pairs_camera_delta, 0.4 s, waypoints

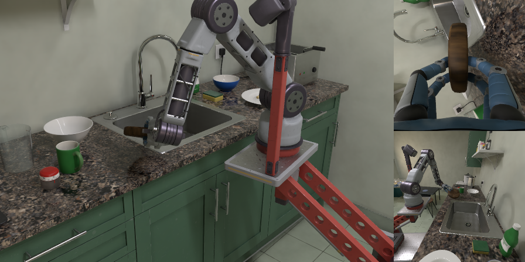R -166 7 1506, -32 1 95, -11 99 -5, 24, tips 19 -21 146, 18 19 145, -18 20 146, -18 -21 146. Camera 900, 1 -92 -40

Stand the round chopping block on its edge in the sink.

position x=+11 y=-93 z=+105 rotation rx=-22.9 ry=+3.8 rz=+7.3 grip=-15 thumb thumb_x=+0 thumb_y=+27 thumb_z=-13 index index_x=+0 index_y=-38 index_z=-21 middle middle_x=+0 middle_y=-39 middle_z=-22 ring ring_x=+0 ring_y=+39 ring_z=-22
